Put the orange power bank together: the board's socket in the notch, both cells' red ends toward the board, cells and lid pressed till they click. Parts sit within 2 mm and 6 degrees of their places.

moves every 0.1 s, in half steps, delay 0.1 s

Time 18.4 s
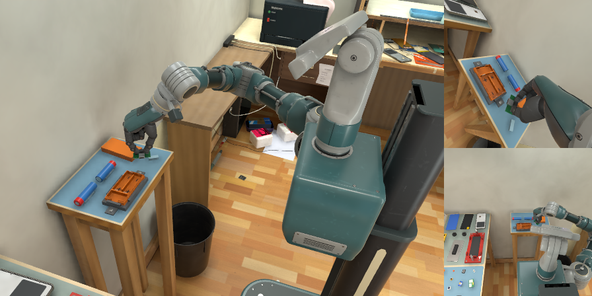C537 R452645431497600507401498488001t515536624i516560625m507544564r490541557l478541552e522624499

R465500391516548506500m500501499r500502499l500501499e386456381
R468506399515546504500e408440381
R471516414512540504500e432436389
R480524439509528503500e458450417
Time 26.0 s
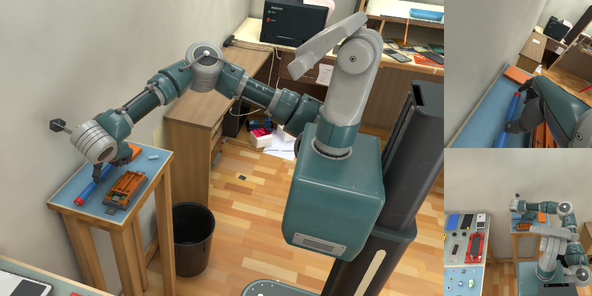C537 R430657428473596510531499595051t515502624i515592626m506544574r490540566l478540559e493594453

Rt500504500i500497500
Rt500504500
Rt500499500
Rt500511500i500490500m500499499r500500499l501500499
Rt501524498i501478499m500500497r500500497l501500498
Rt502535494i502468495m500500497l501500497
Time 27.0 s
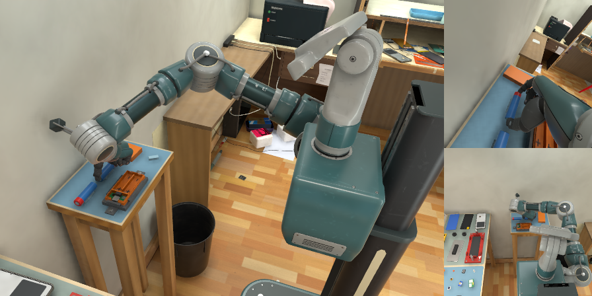C537 R430657428473596510531499595042t515509625i515587626m506544569r490540561l479540556e493594453

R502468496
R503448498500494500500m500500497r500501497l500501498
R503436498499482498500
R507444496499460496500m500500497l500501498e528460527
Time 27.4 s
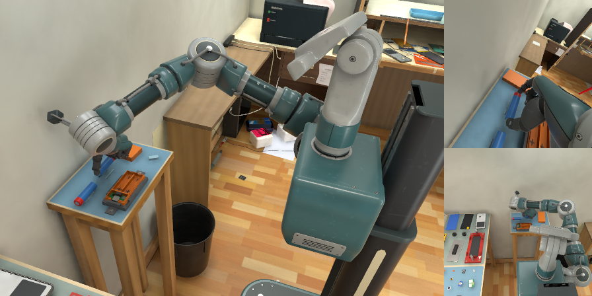C537 R430650428473596509528499596018t516523624i516569624m506544566r490541558l479541553e494591453

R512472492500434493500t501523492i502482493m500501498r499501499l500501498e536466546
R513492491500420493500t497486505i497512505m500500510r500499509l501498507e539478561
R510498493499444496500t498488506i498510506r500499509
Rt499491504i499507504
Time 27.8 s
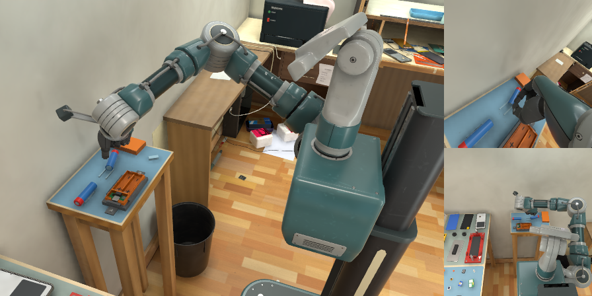C537 R432644427476597497482498598000t516537622i516559623m507543569r490540562l479540556e501584462

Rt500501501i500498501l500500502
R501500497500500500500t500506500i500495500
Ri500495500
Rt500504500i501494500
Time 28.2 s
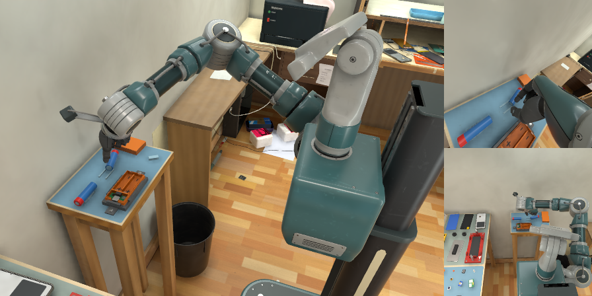C537 R432644426477597496478499598002t515535624i516559626m506544574r490540566l479539559e502583464

Rt500504500i501494500
Rt500504500i501494500
Rt500495500i499506499
R501502502500502500500t500488500i498515500
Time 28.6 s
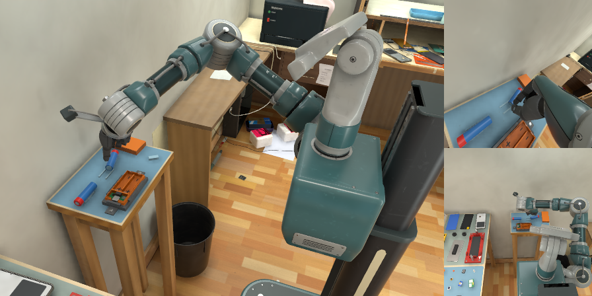C537 R432644426477597496478499598000t515539624i517553626m506544574r490540566l479539559e502583465

R500504507500506500500t500483500i498520500
R500508514502508499500t500482500i499518500
R499512520502510499500t500482500i500517500
R498514523500512500500t500482500i500516500
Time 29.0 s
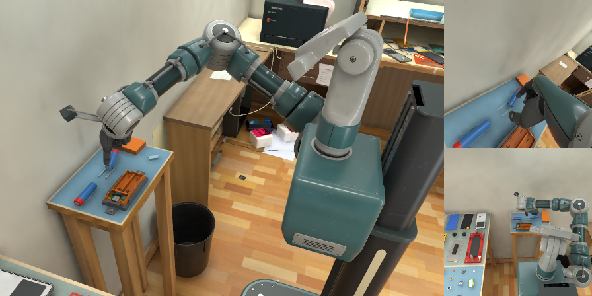C537 R432646429477597497482498598025t515520624i515575626m506544574r490540566l479539559e502584465

R498514523500514500500t500484500i500515500
R498512523500514500500
R498514523502512499500
R500514524502512499500
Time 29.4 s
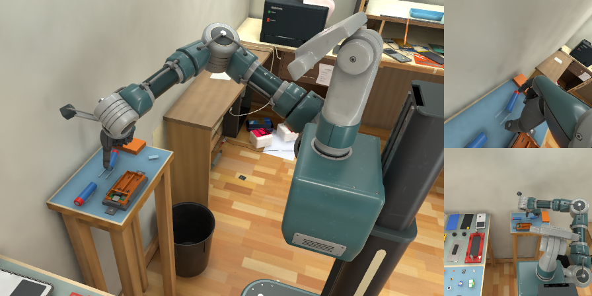C537 R431649434477597499492499600051t515502625i515592626m506544574r490540566l479539559e501586466

R500514522500512500500
R500512517500512500500
R499510513499508498500
R500508507500504500500
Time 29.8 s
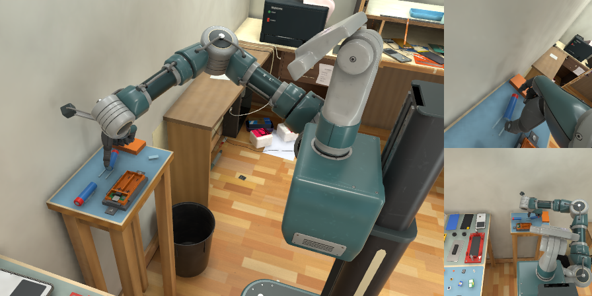C537 R431652439478597501501499600052t515501624i515592626m506544574r490540566l479539559e501589467

R501504502500502500500
hold
hold
R500506500
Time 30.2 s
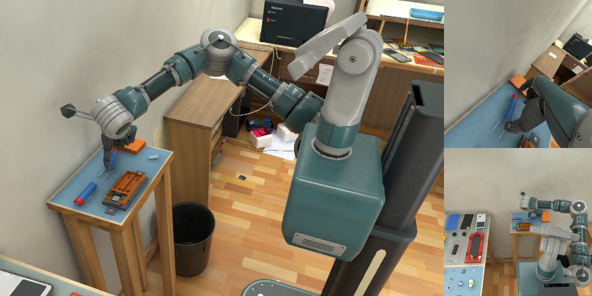C537 R431653440478598501502499600052t515501624i515592626m506544574r490540566l479539559e501589467

R501512502
R500518500
R501518497e495506496
R501514497e497502495
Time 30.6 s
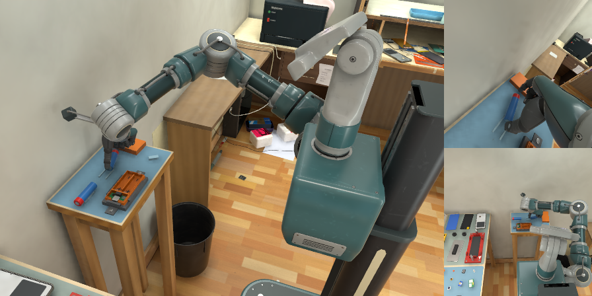C537 R430656440478598501502499600052t515501624i515592626m506544574r490540566l479539559e500591468

R503508498
R502504499
R502502499
hold
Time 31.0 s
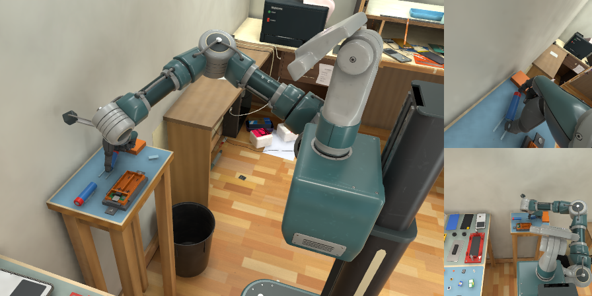C537 R431657440478598501502499600052t515501624i515592626m506544574r490540566l479539559e500591467

hold
Rt500502500i500499500
Rt500505500i500497500
hold
Rt500504500i500497500
Rt500504500i500497500
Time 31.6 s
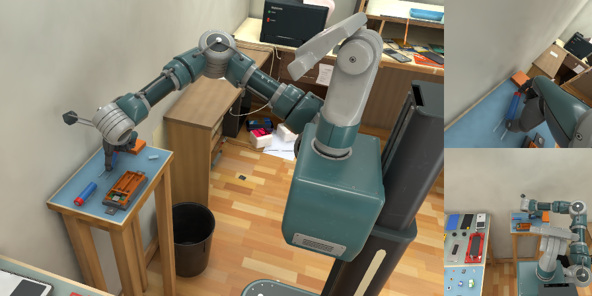C537 R431658440478598501502499600047t515505624i515590626m506544574r490540566l479539559e500591467

Rt500504500
Rt500501500i501500500
Rt500506500i500495500m500500499r500500499l500500499
Rt501511500i501489500m500500497r500500497l500500497
Rt501513500i501488500
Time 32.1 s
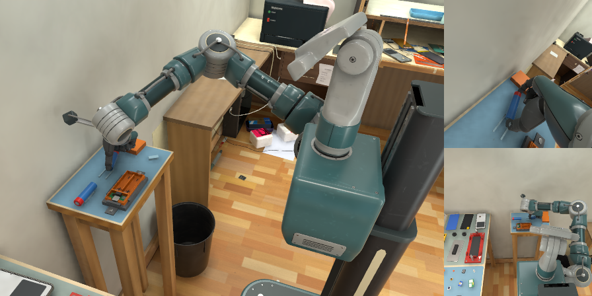C537 R431658440478598501502499600045t515507624i515589626m506544574r490540566l479539559e500591467

Rt501514500i501487500m500500497r500500497l501500497
Rm500500497r500500497
R501496497m500500497r500500497l501501498
R501478497i500486500m500500497r500500497l500500498
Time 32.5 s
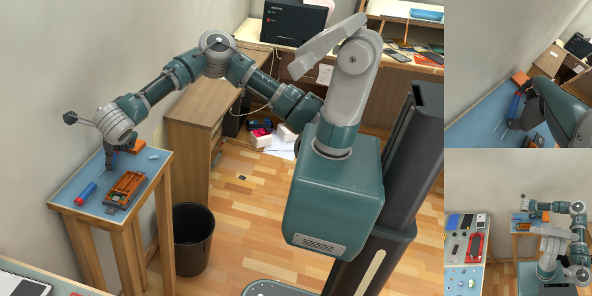C537 R431658440478598501502499600043t515508625i515588626m506544570r490540561l479539555e500591467

R501456497502498499500
R504438495502486499500t501513499m500500497r500501497l500500498
R506434491501470497500
R510454483501446497500i501487500m500500497l500501498e534472533
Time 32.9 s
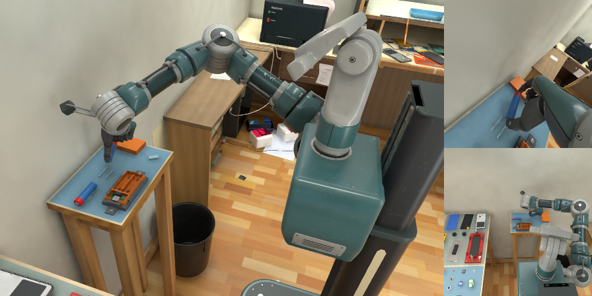C537 R431648440479598500495499600043t515508625i515588626m507544566r490541558l479540553e502588468

R513480477501424494500m500500497r499501499e540484545
R514496474503410493500e543498556
R514500471506406494500e543512560
R516498470507404496500t500513499m500501500r500501499l500501499e544516557
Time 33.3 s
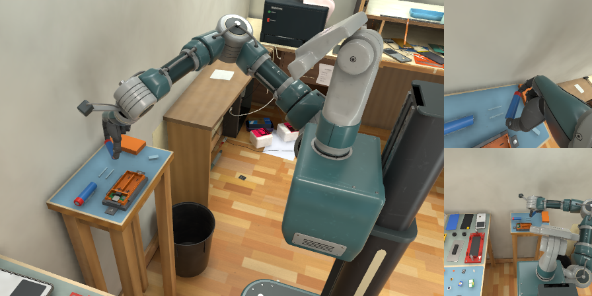C537 R434644435486599492442499582043t515508625i515588626m507544563r490541557l479540551e510584477

R515498468505404497500e541520554
R515498468505404497500e538524549
R515500468506404498500e532530544
R515500468507402500500e526534538
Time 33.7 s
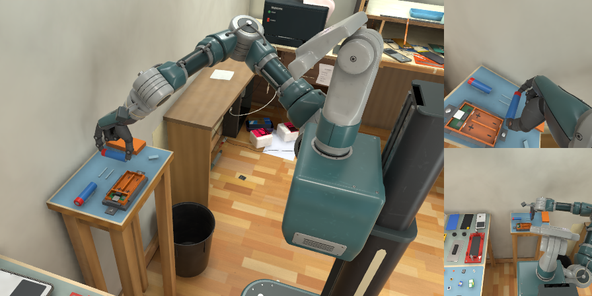C537 R437644429496599490403498525044t515508624i515588626m507545563r490542556l478541551e518587488

R515498468506402501500
R515498468504404502500
R515500468505404504500
R516500467505404504500
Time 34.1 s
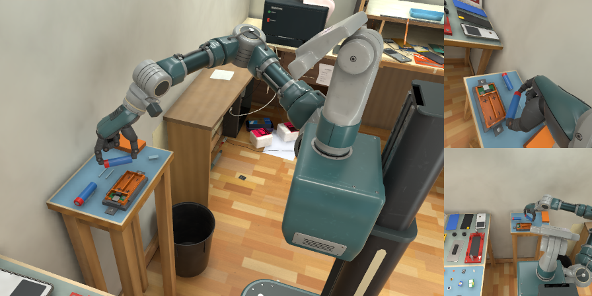C537 R440644423500600495410498456044t515508624i515588626m507545563r490542556l478541551e521595494

R516502467503406505500e471550493
R515510473502416506500e471546489
R513522477501430504500
R509528484499456503500
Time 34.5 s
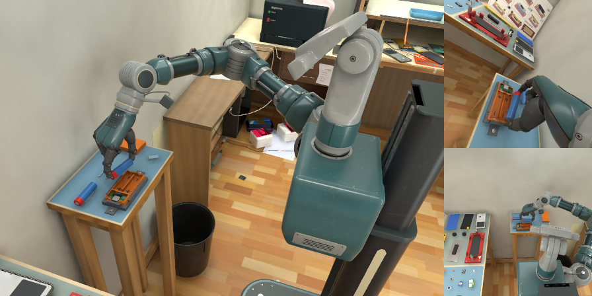C537 R443646417499600497455497411044t515508624i515588626m507545563r490542556l478541551e516605493

R504526492501480502500
R503516498
R503506498500498500500
hold
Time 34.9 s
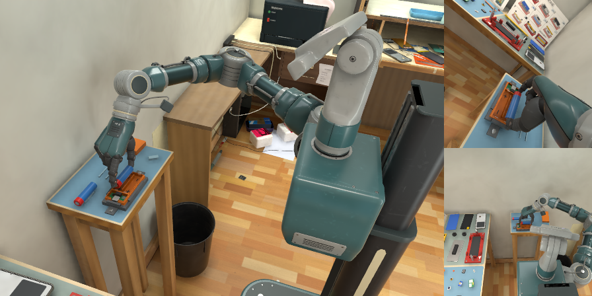C537 R444650416498600498468497405044t515508624i515588626m507545563r490542556l478541551e513610491

hold
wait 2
R500502500502502499500
R499506503503504498500
R501510502
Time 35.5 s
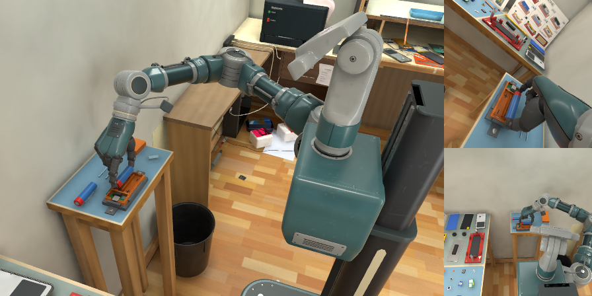C537 R444651416499600498468497405044t515508624i515588626m507545563r490542556l478541551e513610491

R502510499
R502510499
R501506497
R501502497
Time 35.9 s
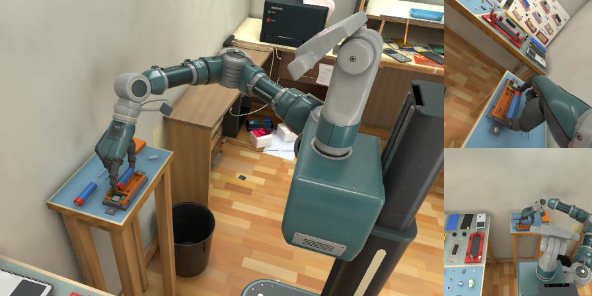C537 R444653417499600498467498406044t515508624i515588626m507545563r490542556l478541551e513611491

hold
hold
R502504499t501522498i502478498l500500501
R502510499t502533494i503467495
R502518499t502534494i503466495r500501500
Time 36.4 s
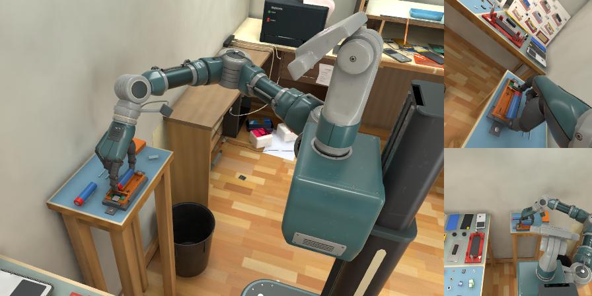C537 R444654417499600498467498406043t515508624i515587626m507545563r490542556l478541551e513612491

R501526497t503535493i503465494
R501536497e497514499
R501544497i503466494e501512502
R502544499e501512502
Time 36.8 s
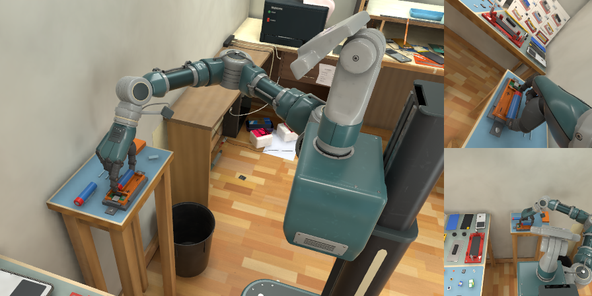C537 R444655417498600498467497406043t515508624i515586625m507545563r490543556l478542551e513612492

R503542501e498520501
R501528502502498496500e502512503
R503512501
R502498499
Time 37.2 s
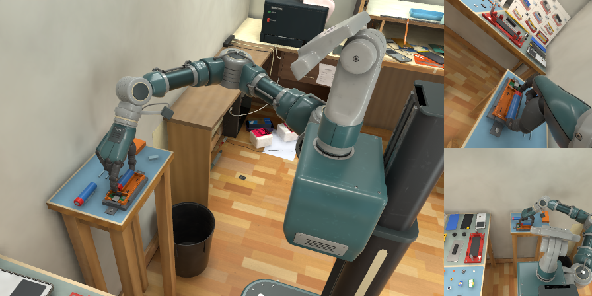C537 R444655417498600498467498406043t515508624i515586625m507545563r490543556l478542551e513612491

R502488499
R504488499
hold
R503494498
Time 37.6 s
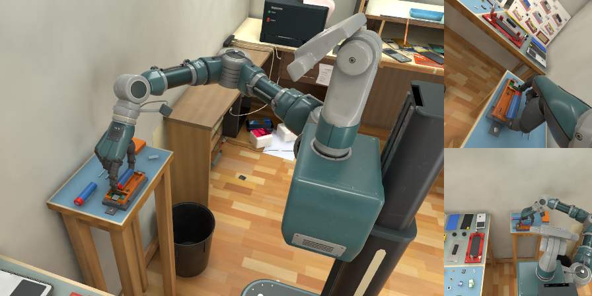C537 R444653417499600499467498406043t515508624i516587625m507545563r490543556l478542551e513611491

hold
hold
hold
R502504499t502527496i502474497
R502510499t500509500i500491500
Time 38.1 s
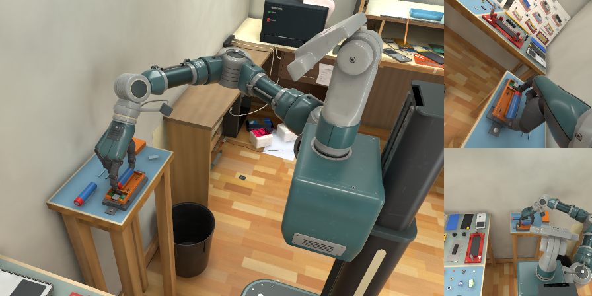C537 R444653417499600498467498406043t515508624i516587625m507545563r490543556l478542551e513611491

Rt500499500i500501500
Rt500499500i500501500
R502498499t500498500i500501500
R502494499t500498500i500501500
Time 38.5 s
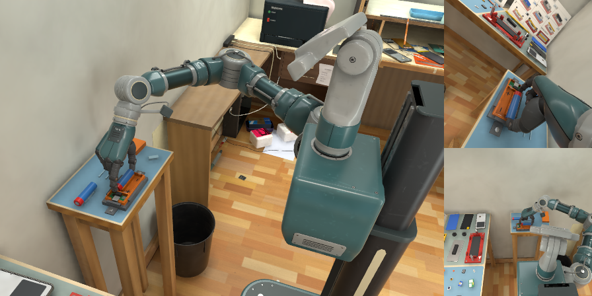C537 R444654417499600499467498406046t515506624i515590625m507545563r490543556l478542551e513612492

R501476497t500494500i500504500m500499502r500499501l500499501
R499458496t500494500i500505500m500499505r500500503l501499504
R488452489t500496500i500503500m500498507r500498506l501499503
R469460482t500499500i500499500m500499507r500499503l501498504
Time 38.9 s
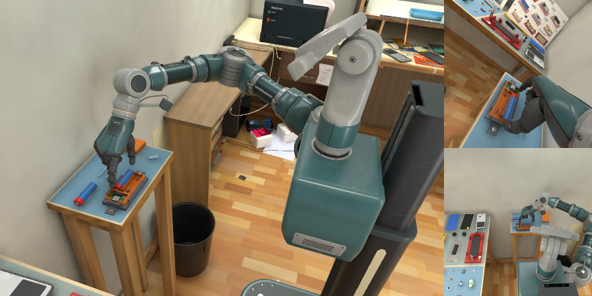C537 R444648417499600499467498406054t515501624i515595625m507544567r490542559l478540554e513610491

R441476470t500501500m500500506r500497504l501498503e450486447
R418496461500498500500i500498500r500498503l501499503e437494429
R416518458r500499503l500500502
R430536465501498502500
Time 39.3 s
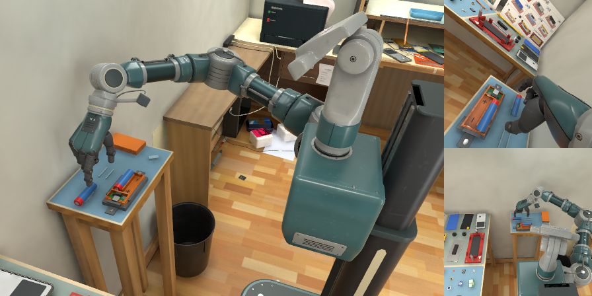C537 R430645410500600498468498405052t515501624i515593625m507543574r490539564l479538558e504607481

R457540479r500501502l500500501
R481534489l500500501
R495518496
hold
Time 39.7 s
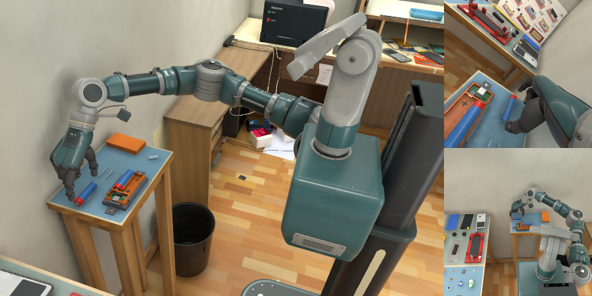C537 R422652406499600499469499405052t515501624i515592625m507543574r490540566l478539559e497611471

hold
hold
R502508499
R504516499
R504520499
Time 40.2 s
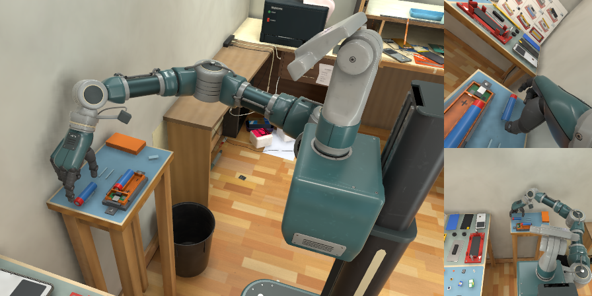C537 R422653406499600499469499405052t515501624i515592625m507543574r490540566l478539559e497612471

R502518499
R501514497
R501510497
R503506498
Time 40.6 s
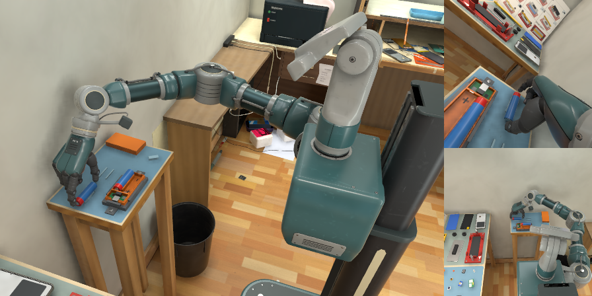C537 R422657407499600499469499405052t515501624i515592625m507543574r490540566l478539559e497614472

hold
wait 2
Rt500506500i500494500
hold
Rt500506500i500494500
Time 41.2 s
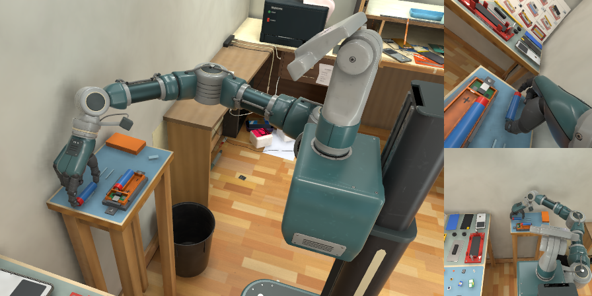C537 R422658407499600499469499405050t515503624i515591625m507543574r490540566l478539559e497615472

Rt500502500i500498500
Rt500507500i500493500m500500499r500500499
Rt501512500i501488500m500500497r500500497l501501498
Rt501514500i501485500
Ri501486500m500500497r500500497l501501497
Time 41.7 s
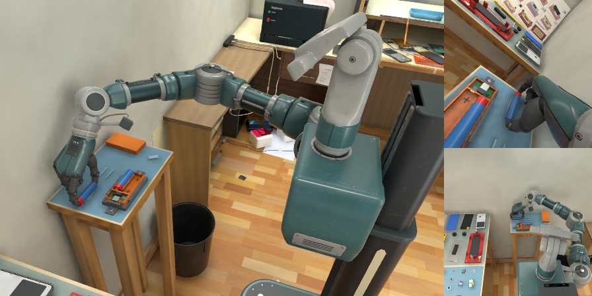C537 R422658407499600499469499405044t515507624i515587625m507544572r490540564l479539558e497615472

Rt501515500i501485500m500500497r500500497
Rm500500497r500500497l500500498
R501488497m500500497r500500497l500500498
R501468497e498480494
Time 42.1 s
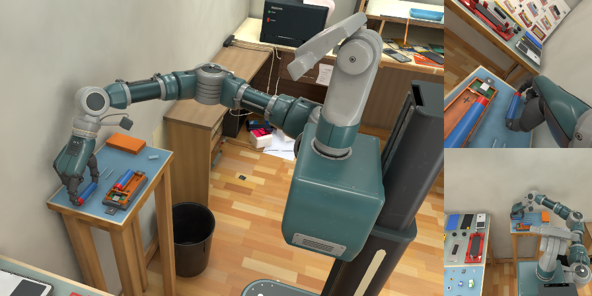C537 R422657407499600499469499405044t515507625i515587626m507544568r490540561l479540555e497615472

R512446499m500500497r500501497l500501498e504470502
R529432504e517462518
R558442514m500500497l500501498
R591468523m500501498r499501498l500501498
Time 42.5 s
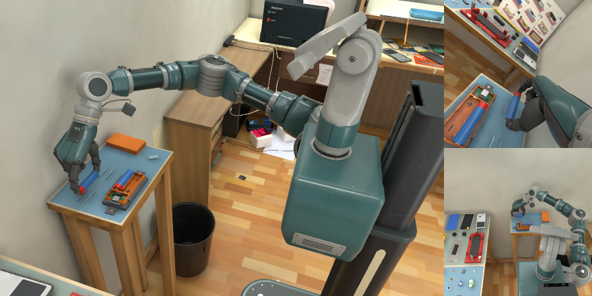C537 R426646408498600499469498405044t515507625i515587626m507544565r490541558l479541553e499609474

R607498527
R603518524e564506570
R576528516e547512548
R541530506e524514525
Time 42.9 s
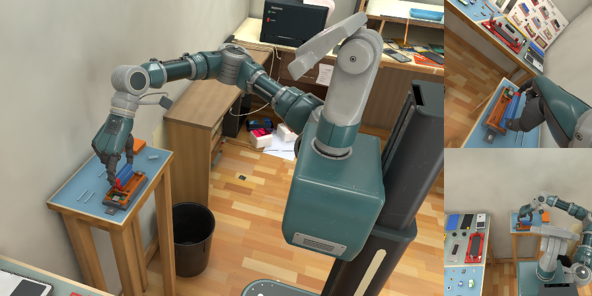C537 R446647413498600499469498405044t515507625i515586626m507545563r490542556l478542551e511607489

R516524502501498497500e510512510
hold
hold
R501498497
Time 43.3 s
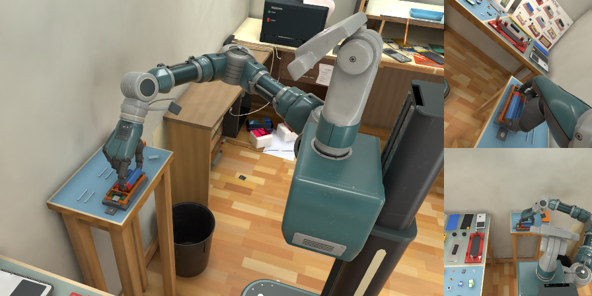C537 R450651414499600499469499405044t515507625i515587626m507545563r490542556l478542551e515609493

hold
R501502497
R501504497498502501500
R502508499
R502510499
R502510499
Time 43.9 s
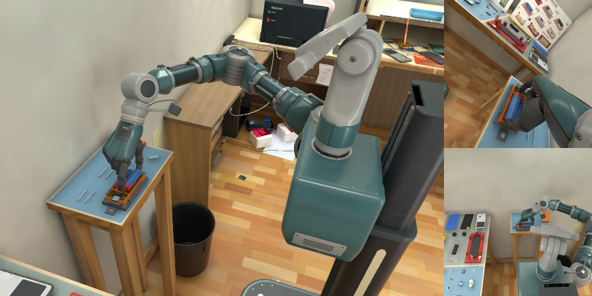C537 R450651414499600498469498405044t515507625i515587626m507545563r490542556l478542551e515610493

R501508497
R502506496
hold
hold
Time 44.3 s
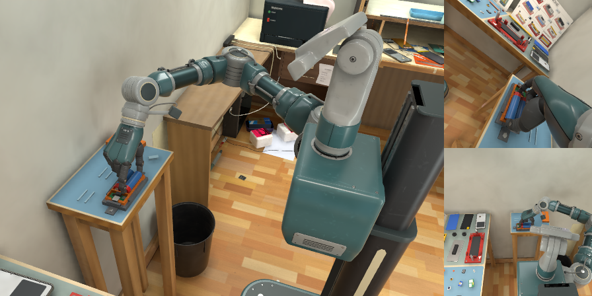C537 R450654414499600498469498405044t515507625i515587626m507545563r490542556l478542551e515611493

hold
R502502499t501524497i502477497r500501500
R502508499t502535494i503466494
R502518499t502535494i503465494
R501528497i502465493
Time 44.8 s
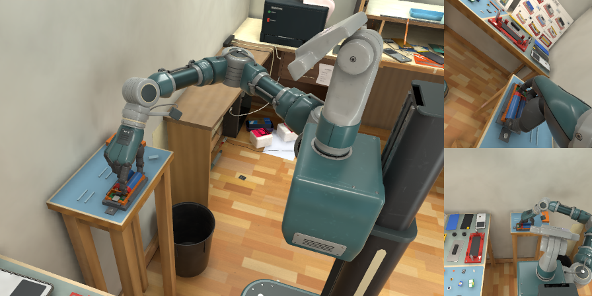C537 R450654414498600498469498405043t515508624i516586626m507545563r490542556l478542551e515611493

R499538498t502535494
R500546500
R500548500
R499544503
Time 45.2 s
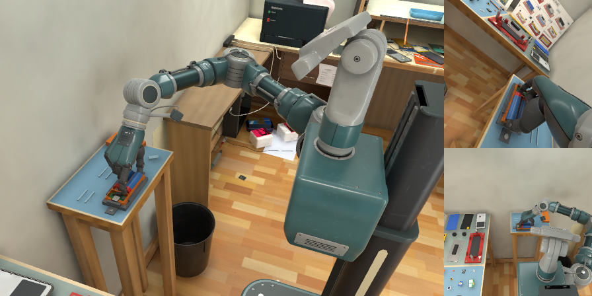C537 R450655414497600498468498405044t514506624i515585625m507545563r490543556l478542551e515612493

R499530503
R499514503e505498504
R498502501e504494502
R500492500
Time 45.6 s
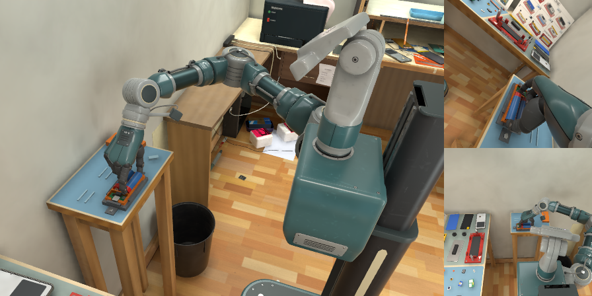C537 R450654414498600499469498405044t514506624i515584625m507545563r490543556l478542551e515611493

R502490499
hold
hold
hold
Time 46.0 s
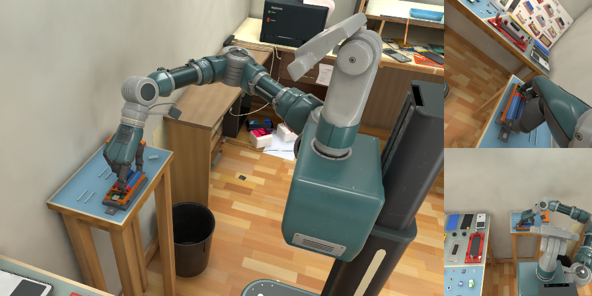C537 R450653414499600498469498405044t514506624i515584625m507545563r490543556l478542551e515610493

hold
hold
R502504499t501519499i501483499
R502508499t501500500i500499500
R501508497t500499500i500501500
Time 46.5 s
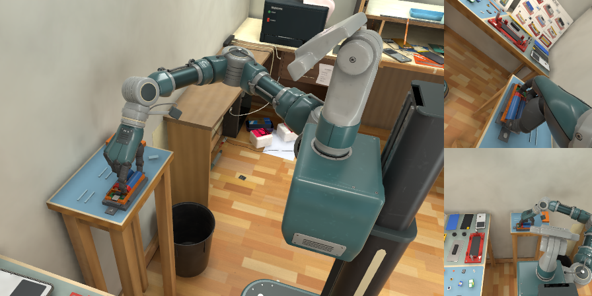C537 R450654414499600498469498405044t514506624i515585625m507545563r490543556l478542551e515610493

Rt500498500i500501500
R501500497t500498500i500501500
R502496499t500498500i500502500
R502476499t500497500i500504500m500499504r500500503l501498502
R500458500t500499500m500500506r500499504l501497503
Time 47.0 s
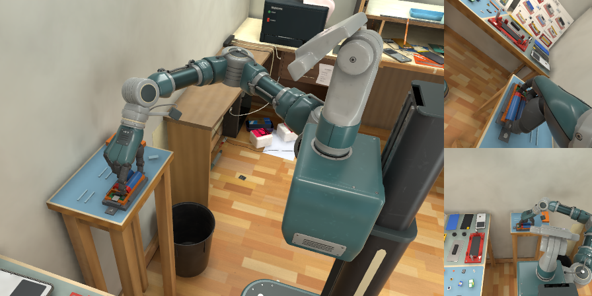C537 R450654414499600498469498405049t514503624i515588625m507545563r490543556l478542551e515611493

R496452512502500503500t500501500m500500506r500497504l500498505
R491458530503502505500m500500506r500499505
R483474560504504507500m500499505r500499505l501500503
R472490584505504511500r500500504l501500502e530500523
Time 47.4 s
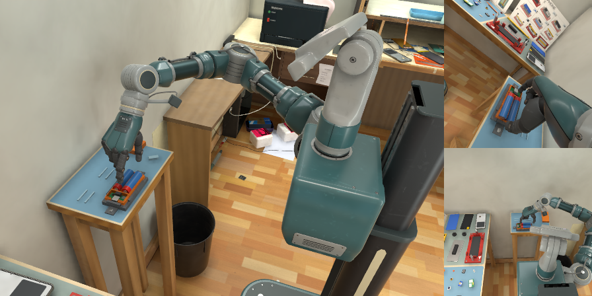C537 R448645418497600499468498405050t514502624i515591625m507544570r490540561l478539556e516608494

R468498599507504514500
R466498603508504516500l500500502
R467502605508504516500r500500501
R467506605507504514500m500500501e524514518
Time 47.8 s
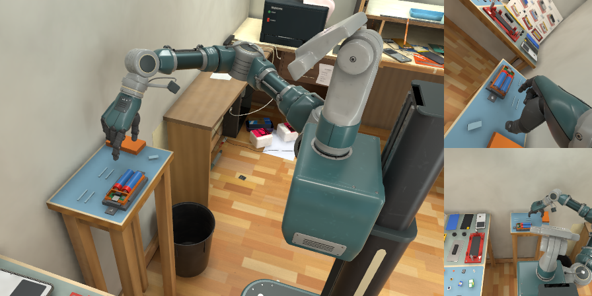C537 R441644438487599504465499406050t514503624i515591625m507543574r490540565l479539558e523609499

R472524591506504513500e516516513
R478542571507502510500e515524512
R486546543504502507500e507522507
R493534519
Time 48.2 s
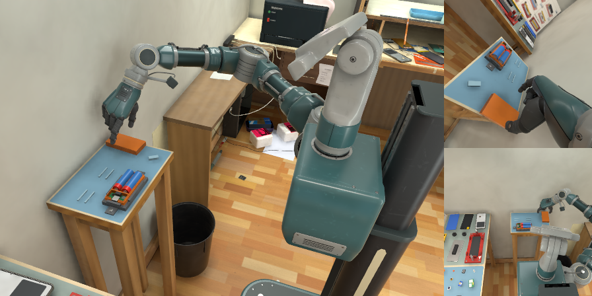C537 R435649458479597509463500407050t514503624i515591625m507543574r490540566l479539559e527612502

R499518503
R502506499501500502500
hold
hold
